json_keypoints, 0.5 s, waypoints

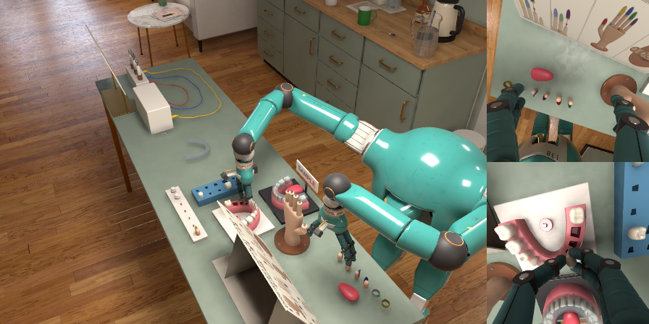R 390 -481 906, 0 -1 -100, -43 -90 1, 2, tips 0 -10 146, 12 9 147, -12 10 147. L 431 -86 990, 0 0 -100, 0 -100 0, 126, tips 0 75 145, 12 -74 147, -12 -74 147. Base. Camera 1205 396 2039, -53 -57 -63, -71 70 -4
{"right": {"points": [390.0, -480.3, 1026.3, 394.8, -471.0, 906.3, 385.3, -491.0, 906.4], "thumb": [0.0, -9.9, 145.6], "index": [11.5, 9.1, 147.0], "middle": [-11.5, 9.5, 146.6]}, "left": {"points": [430.9, -86.0, 1109.6, 430.9, -159.0, 989.6, 430.9, -12.9, 989.6], "thumb": [0.0, 75.1, 145.4], "index": [11.5, -74.0, 146.6], "middle": [-11.5, -74.0, 146.6]}, "base": [0.0, 0.0, 0.000]}

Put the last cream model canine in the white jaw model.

{"right": {"points": [388.0, -478.8, 1016.0, 392.2, -470.6, 896.0, 383.6, -488.6, 896.1], "thumb": [0.0, -6.6, 144.2], "index": [11.5, 6.4, 145.9], "middle": [-11.5, 6.1, 145.4]}, "left": {"points": [430.9, -86.0, 1109.5, 431.0, -159.1, 989.5, 430.9, -13.0, 989.5]}}
